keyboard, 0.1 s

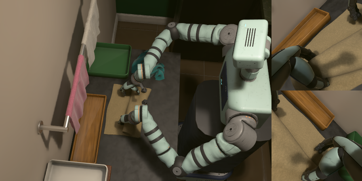R -2 1432 730, 21 97 -10, -97 22 9, 63, tips 12 2 105, 18 77 105, 4 77 105. L -9 1432 566, 23 97 6, 97 -22 -10, 49, tips 12 -9 104, 18 -72 106, 3 -69 105. Base. Camera 1471, 1 89 46, 100 -2 0

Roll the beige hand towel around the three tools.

R> a1 j1 L> a2 j1 x15 index -1 -1 0
